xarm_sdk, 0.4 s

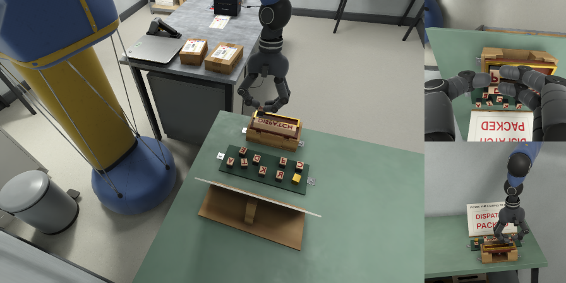R 786 147 97, 7 -16 -98, 97 25 3, 11, tips 0 -18 159, 15 15 160, -15 15 160. Base. Camera 989 -377 589, -40 51 -76, 82 57 -5
arm.set_servo_cartesian([786.5, 146.7, 97.2, 178.3, 10.0, 104.3])
arm.set_gripper_position(59)
arm.move_thumb(0.0, -17.8, 158.7)
arm.move_index(15.2, 15.3, 159.8)
arm.move_middle(-15.2, 15.2, 160.3)
base.move(0.0, 0.0, 0.0)

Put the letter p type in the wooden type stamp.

arm.set_servo_cartesian([785.7, 149.3, 94.1, 177.8, 10.5, 104.1])
arm.set_gripper_position(0)
arm.move_thumb(0.0, -11.5, 155.2)
arm.move_index(15.2, 11.1, 157.8)
arm.move_middle(-15.2, 10.5, 157.7)
base.move(0.1, 0.0, 0.0)
